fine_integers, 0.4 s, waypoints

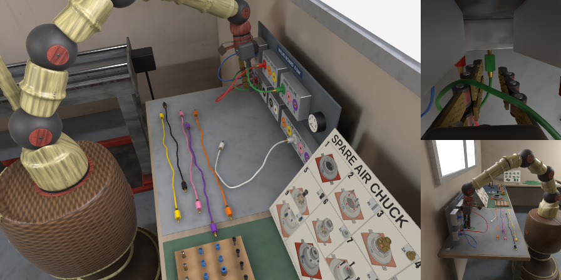R 756 106 863, 10 -11 -99, -20 -98 9, 23. Base. Camera 256 -801 1506, 24 71 -66, 91 -40 -9
75626,10600,86286,30214,-2944,1717,2330,0,0,0

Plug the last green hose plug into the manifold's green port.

75720,10692,85774,29949,-2797,3696,2315,7,5,2
